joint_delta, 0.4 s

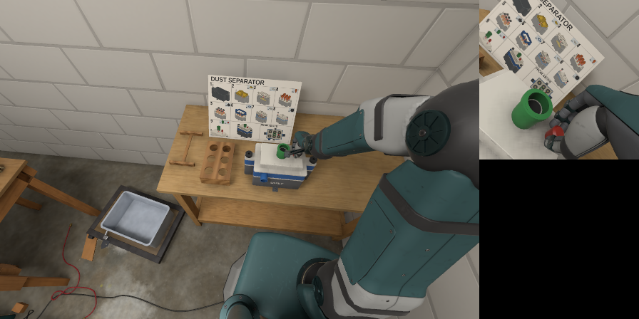R joints -17 16 136 -9 0, 480 144 187, 0 0 -100, 96 29 0, 13, tips 15 34 124, 21 60 125, 4 63 125. Torso joints 709. Base. Head 21 58. Camera 4 197 826, 49 19 -85, 35 -94 0

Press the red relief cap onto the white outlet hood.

R500514500486500487t503521492i499485494m500492497 B500500500
